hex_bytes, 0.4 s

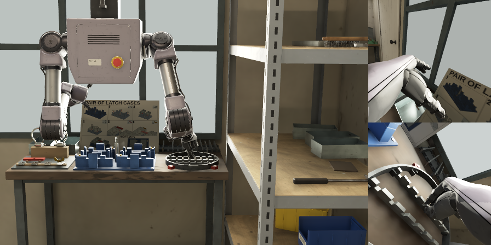R 41 564 2138, 34 94 7, -12 -3 99, 0, tips 15 40 124, 21 55 125, 5 54 125, -12 43 55, -28 40 50. L -535 333 2292, 21 61 76, 88 22 -42, 96, tips 15 12 123, 26 -105 124, 5 -106 125, -16 -106 122, -40 -102 103. Base. Camera 589, 0 18 98, 100 -1 0

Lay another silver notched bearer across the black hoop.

800800800800800800F937C36698CF81490886C8008E6873800800800800800800800800800800800800000800800800800800800800800800800800800800800800800800800
